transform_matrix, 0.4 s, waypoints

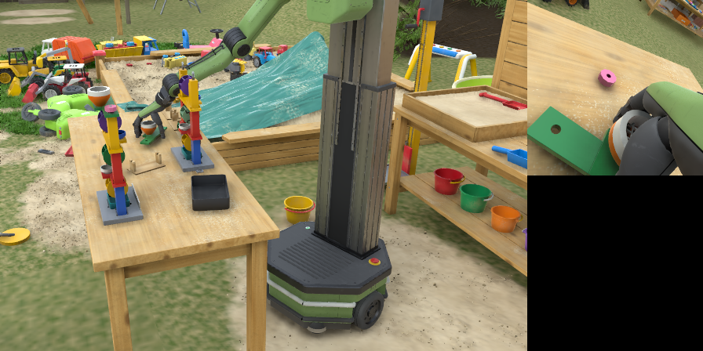R 493 -509 23, -1 2 -100, 59 -80 -3, 86, tips 15 -4 125, 21 96 125, 4 96 125, -13 97 122. Base. Camera 1552 1247 776, -62 -66 -42, -73 68 1
matrix: 0.804 0.594 -0.010 0.493 0.594 -0.804 0.025 -0.509 0.006 -0.026 -1.000 0.023; gripper: 0.086; thumb: 0.015 -0.004 0.125; index: 0.021 0.096 0.125; middle: 0.004 0.096 0.125; ring: -0.013 0.097 0.122
base: 0.000 0.000 0.000

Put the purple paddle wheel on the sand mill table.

matrix: 0.804 0.594 -0.010 0.494 0.594 -0.804 0.025 -0.509 0.007 -0.026 -1.000 0.028; gripper: 0.089; thumb: 0.015 -0.005 0.125; index: 0.021 0.099 0.125; middle: 0.004 0.099 0.125; ring: -0.013 0.100 0.122
